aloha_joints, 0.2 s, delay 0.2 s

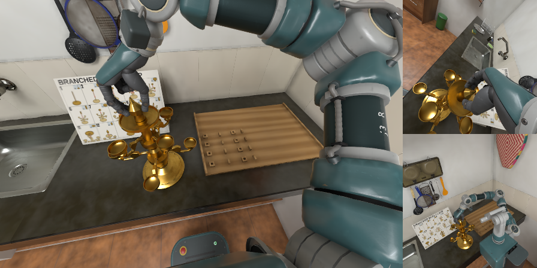R joints 116 28 -85 104 120 -65 -6, 410 100 334, 0 -1 -100, 8 100 -1, 26, tips 14 24 124, 25 64 125, 7 66 125, -10 40 62, -21 39 56. Torso joints 722. Base. Head -10 50. Camera 129 -16 543, 63 -11 -77, -18 -98 0
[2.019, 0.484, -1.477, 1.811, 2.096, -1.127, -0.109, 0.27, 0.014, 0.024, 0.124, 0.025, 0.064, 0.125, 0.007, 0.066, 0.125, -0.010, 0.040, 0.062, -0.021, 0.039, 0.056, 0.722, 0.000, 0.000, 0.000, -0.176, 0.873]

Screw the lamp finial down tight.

[2.377, 0.423, -1.741, 1.999, 1.767, -1.068, 1.019, 0.12, 0.017, 0.042, 0.119, 0.022, 0.051, 0.122, 0.006, 0.055, 0.121, -0.010, 0.040, 0.059, -0.021, 0.040, 0.053, 0.721, 0.000, 0.000, 0.000, -0.177, 0.873]
